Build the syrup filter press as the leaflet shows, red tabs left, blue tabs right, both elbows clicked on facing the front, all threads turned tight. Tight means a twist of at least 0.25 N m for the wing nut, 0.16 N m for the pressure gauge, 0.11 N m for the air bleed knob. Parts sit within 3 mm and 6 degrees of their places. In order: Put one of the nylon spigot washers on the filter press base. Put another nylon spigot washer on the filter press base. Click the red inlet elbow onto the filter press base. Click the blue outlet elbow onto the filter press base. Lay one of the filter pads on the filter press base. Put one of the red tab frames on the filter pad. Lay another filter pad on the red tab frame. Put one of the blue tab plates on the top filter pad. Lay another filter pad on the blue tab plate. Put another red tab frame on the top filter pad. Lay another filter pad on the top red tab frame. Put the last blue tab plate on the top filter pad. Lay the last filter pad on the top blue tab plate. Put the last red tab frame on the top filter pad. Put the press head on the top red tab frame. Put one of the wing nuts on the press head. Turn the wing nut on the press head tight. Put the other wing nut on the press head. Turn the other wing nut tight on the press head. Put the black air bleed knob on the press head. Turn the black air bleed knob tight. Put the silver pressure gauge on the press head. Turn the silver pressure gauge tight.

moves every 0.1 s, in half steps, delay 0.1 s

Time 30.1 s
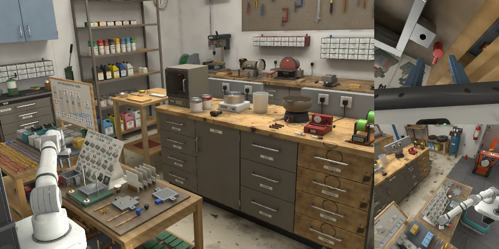C517 R292719763502599516401500513042e317647666

hold
R500500500
hold
R500502500500500500492
R499514502
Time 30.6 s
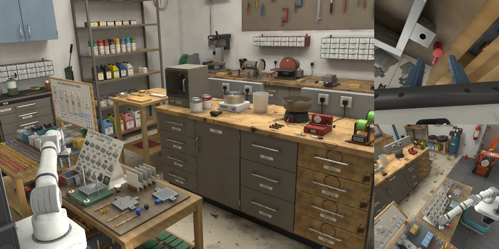C517 R292718763502599515401500513042e317647666

R496532502
R496550505
R498558506
R500550507
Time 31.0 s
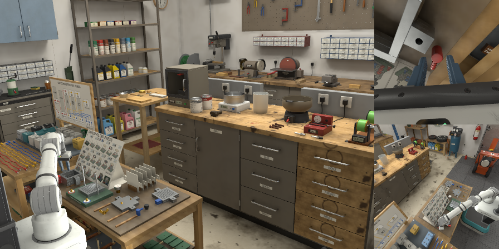C517 R292725764502599515401500513034e316651667

R499536504
R499518502
R500508500
hold
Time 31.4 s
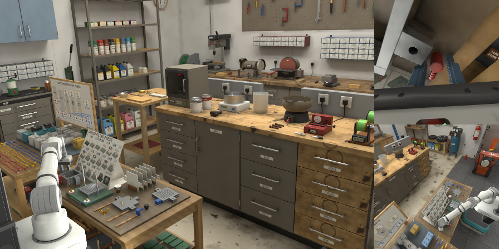C517 R292732765502599515401500513034e316657668

hold
hold
hold
R500500500500500500466
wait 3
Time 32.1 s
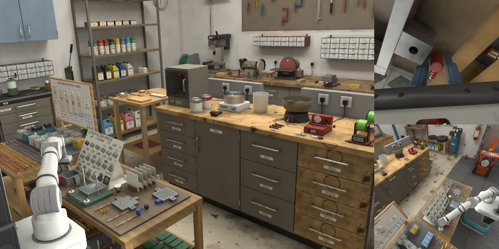C517 R292731765502599515401500513021e316657668

hold
hold
R500496500502502501500
R498474496500506503500
R499448492498518503500
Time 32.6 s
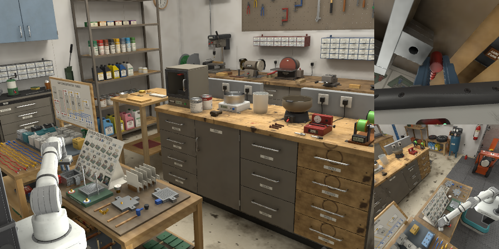C517 R292731765502599516401500513020e316656668

R500426493495548506500
R503416490494576511500
R513420470492592511500
R525434446492598511500
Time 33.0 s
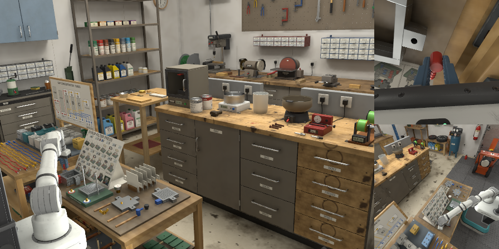C517 R292715763501599512414495551020e317646666

R536458425490600510500
R542478411490600510500
R542492407490600507500
R542498407489600504500
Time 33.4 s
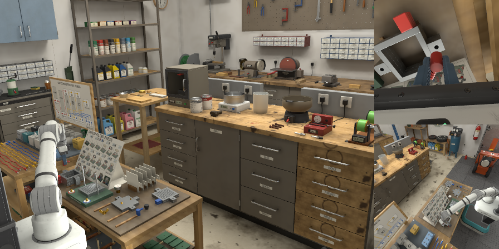C517 R299707747499600506469495595020e323622656

R542502407488600503500
R544502408489600502500
R544502408489598502500
R541502408488598499500
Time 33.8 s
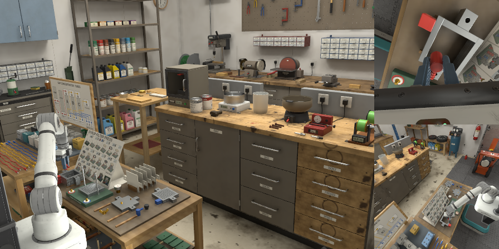C517 R308707728498600499539501592020e328607645

R541502408487600498500
R541504408486600495500
R543506410486600495500
R542514414488600493500
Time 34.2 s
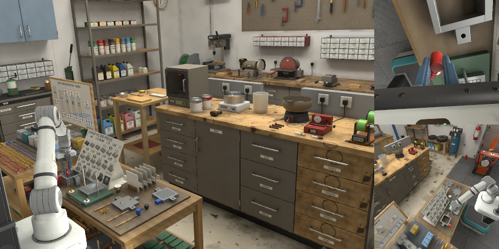C517 R316707709496600493590506543020e333597636

R535532424486598492500
R526548442486592492500
R514558468489572492500
R506554489494548495500
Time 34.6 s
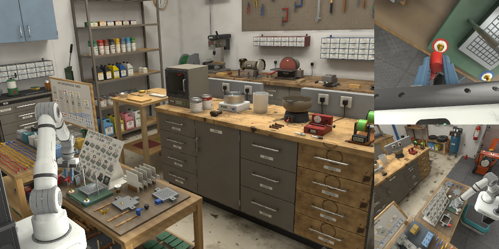C517 R323714695494599487597503477020e336596634

R498534499497524498500
hold
hold
hold
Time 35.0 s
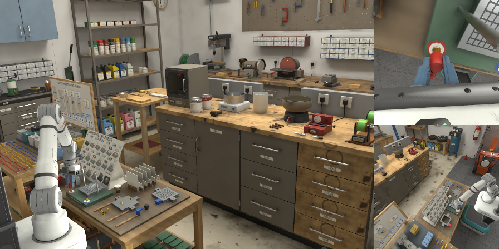C517 R323720694493599485592500462020e336598637

hold
R500508500
R500512500501500498500
R500516500
R500516500
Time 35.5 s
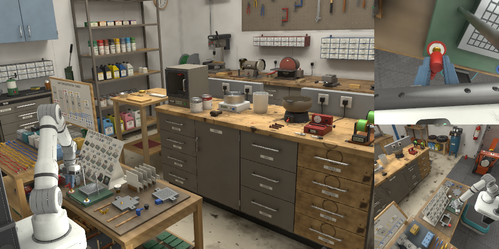C517 R323721694494599486592500462020e335598637

R501512498
hold
R500502500
hold
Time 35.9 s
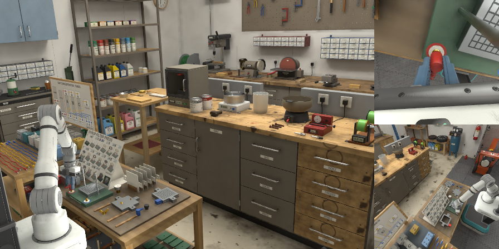C517 R323723694494599486593500462020e335599638

R500504500
R500514500
R500526500
R500530500
R500528500
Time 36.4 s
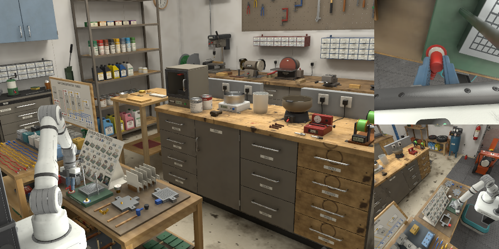C517 R323725694494599486593500462020e335600639

R500528500
hold
hold
R500516500
R500506500
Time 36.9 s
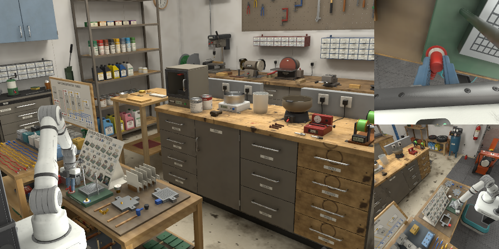C517 R323725694494599487593500462020e335600640

R500502500
R500500500
hold
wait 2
R500500500500500500518
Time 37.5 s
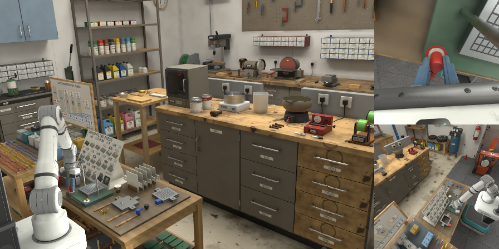C517 R323725694494599486593500462020e335600639

hold
hold
hold
hold
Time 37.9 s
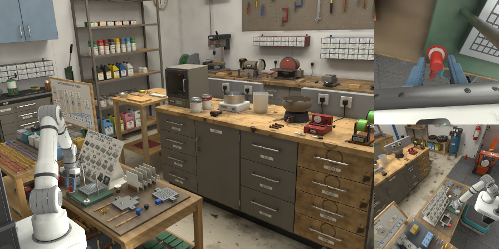C517 R323725694494599487593500462038e335600639

hold
R500490500
R500466500
R501444498
R504434498
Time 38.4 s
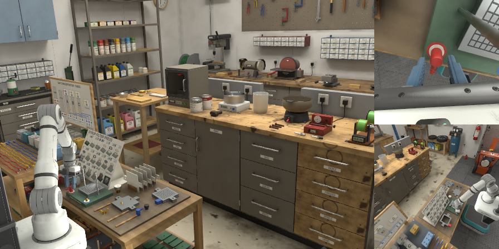C517 R323720694494599487593500462038e335598637

R524444488502502501500
R558464469503504502500
R586482452504504501500
R595494446504504501500
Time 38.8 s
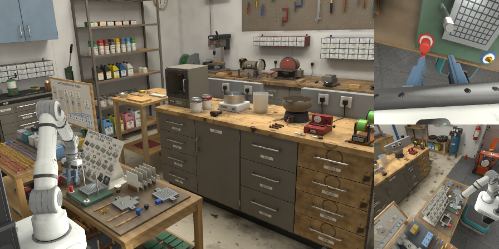C517 R331710690493599488592502460038e339592629

R596498445504504498500
R599500444504504498500
R600500443504504498500
R600500443504504498500
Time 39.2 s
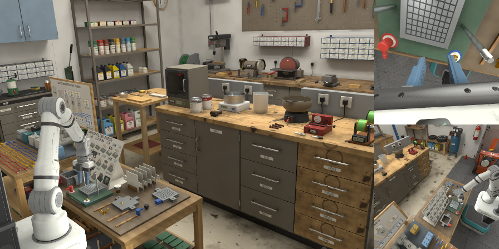C517 R354709676493599492590503458038e350585617

R599502444504504498500
R599502444504504498500
R599504444502504497500
R599506444502504497500
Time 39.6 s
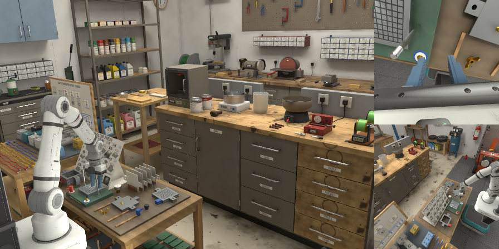C517 R372709666493600495589504455038e355583610

R601508446502504497500
R601510446504504495500
R601510446504504495500
R601510446501504496500
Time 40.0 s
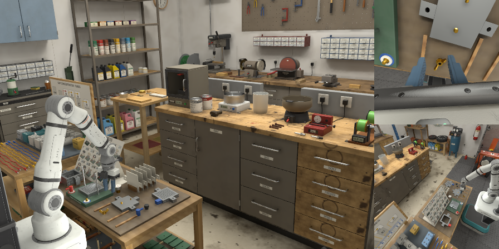C517 R395710653496600499588503452038e364582604

R602512444501504496500
R602512444501504496500
R601512446502504494500
R601514446501504496500
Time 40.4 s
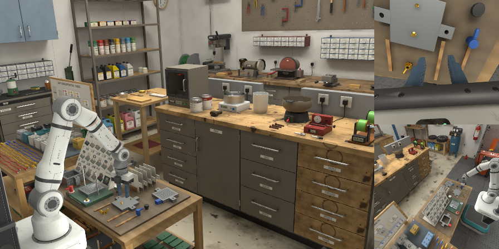C517 R416712641498600500587502450038e373583600

R584524455501504496500
R554540471
R527540488
R510524497
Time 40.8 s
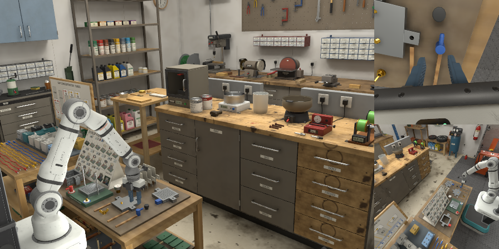C517 R428718634499600500586501448038e382587601

hold
hold
R500502500
R503512500500500500496
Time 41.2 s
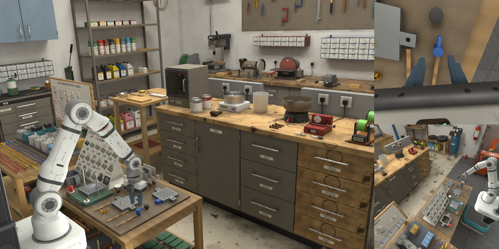C517 R428719634500600500586500448038e383587601

R504530501
R506548502500498500500
R503558502
R502552501
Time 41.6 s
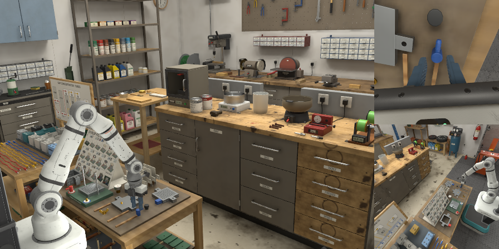C517 R429727634500600500586500449034e388591605

R500540500
R500524500
hold
R500504500
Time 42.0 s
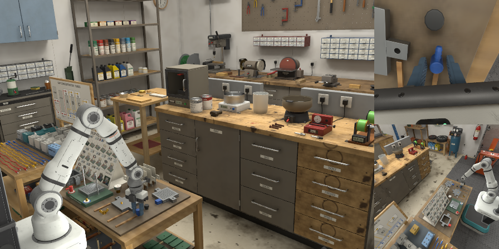C517 R429732634500600500586500449034e392594607

hold
hold
R500502500500500500466
hold
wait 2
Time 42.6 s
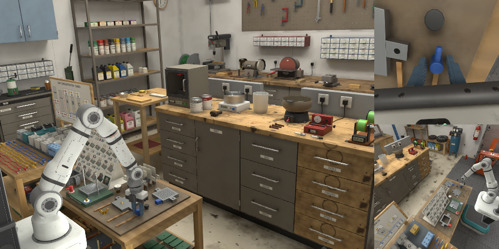C517 R429733634500600500586500449027e392594607

hold
hold
R500488500500496500500
R500464500500492500500
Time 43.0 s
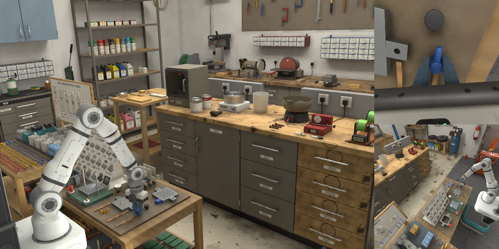C517 R429732634500600500586500449020e391594607

R482454507500472500500
R452464517500440500500
R427478528500414500500
R418488533500402500500
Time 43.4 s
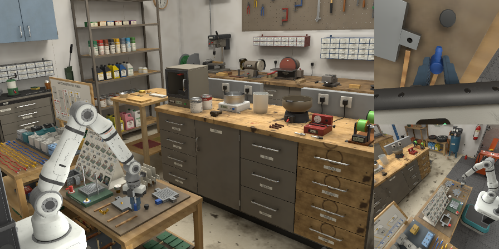C517 R423724636500600500597500477020e382588605

R414492535502398501500
R414494535502398501500
R412494534502400501500
R414494535500400500500
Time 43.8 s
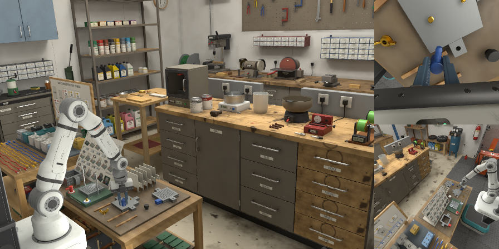C517 R405722644501600500588499548020e372585607

R414494535499398502500
R414492535500398503500
R413494532502400501500
R412494534502400501500
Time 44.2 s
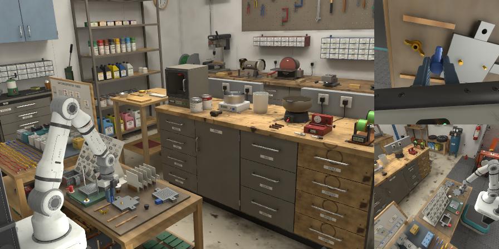C517 R387720651500600500533500594020e362583609

R414494535502398501500
R415492536500398503500
R414494535500400503500
R414494535500400503500
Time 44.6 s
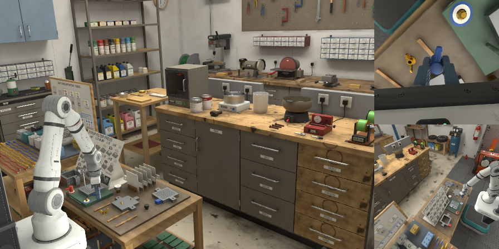C517 R369718659500600500462500592020e354583611

R424502531502412501500
R442514524500432500500
R465518516500458500500
R486512509502482501500
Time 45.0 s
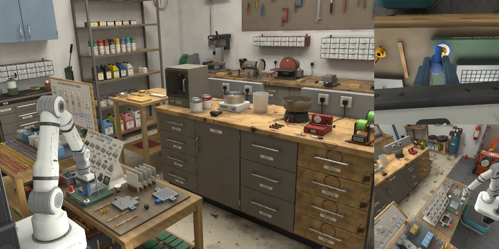C517 R355719665501600500418501557020e348584615

R497504500
hold
hold
R503510500
